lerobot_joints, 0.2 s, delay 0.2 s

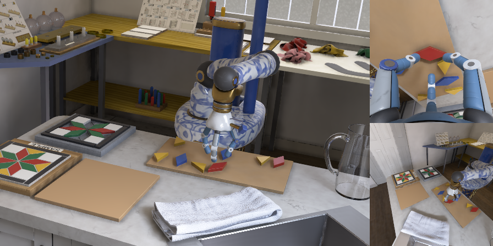R joints -61 67 -85 78 66 90 38, 561 193 64, 0 -1 -100, 58 -81 1, 54, tips 0 -35 146, 30 18 147, -30 18 146. Torso joints 523. Base. Camera 2135 602 789, -88 -29 -36, -34 94 7
{"j1.pos": -61.2, "j2.pos": 66.8, "j3.pos": -85.3, "j4.pos": 78.3, "j5.pos": 65.6, "j6.pos": 90.2, "j7.pos": 38.2, "grip.pos": 38, "thumb_x.pos": 0.0, "thumb_y.pos": -34.8, "thumb_z.pos": 146.5, "index_x.pos": 30.4, "index_y.pos": 17.8, "index_z.pos": 146.8, "middle_x.pos": -30.1, "middle_y.pos": 17.8, "middle_z.pos": 146.5, "t1.pos": 523.2, "forward.pos": 0.0, "left.pos": 0.0, "turn_left.pos": 0.0}

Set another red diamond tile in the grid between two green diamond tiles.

{"j1.pos": -61.8, "j2.pos": 68.6, "j3.pos": -84.0, "j4.pos": 79.1, "j5.pos": 67.5, "j6.pos": 88.3, "j7.pos": 38.7, "grip.pos": 38, "thumb_x.pos": 0.0, "thumb_y.pos": -34.9, "thumb_z.pos": 146.4, "index_x.pos": 30.5, "index_y.pos": 17.9, "index_z.pos": 146.8, "middle_x.pos": -30.2, "middle_y.pos": 18.0, "middle_z.pos": 146.4, "t1.pos": 523.3, "forward.pos": 0.0, "left.pos": 0.0, "turn_left.pos": 0.0}
